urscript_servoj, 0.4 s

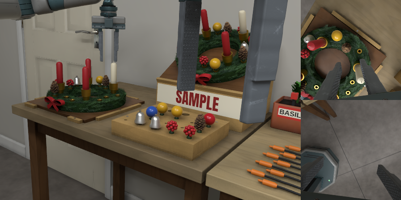R joints -19 125 25 120 -60 76 -140, 456 -392 269, 0 0 -100, 0 -100 0, 128. L joints 91 69 -79 91 -90 101 -82, 576 536 180, 0 0 -100, 97 -24 0, 44. Torso joints 619. Base. Camera 244 -697 358, 38 89 -26, 92 -38 4
servoj([-0.3373, 2.1740, 0.4420, 2.0998, -1.0546, 1.3258, -2.4417]) # right
rq_move(0) # right
servoj([1.5863, 1.2041, -1.3839, 1.5844, -1.5665, 1.7656, -1.4297]) # left
rq_move(167) # left
set_torso([0.619])
set_base([0.000, 0.000, 0.0000])

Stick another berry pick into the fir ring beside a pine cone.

servoj([-0.3381, 2.1731, 0.4414, 2.1005, -1.0557, 1.3247, -2.4414]) # right
servoj([1.6027, 1.0782, -1.3598, 1.7300, -1.5242, 1.8015, -1.0923]) # left
rq_move(173) # left
set_base([0.000, 0.000, -0.0003])
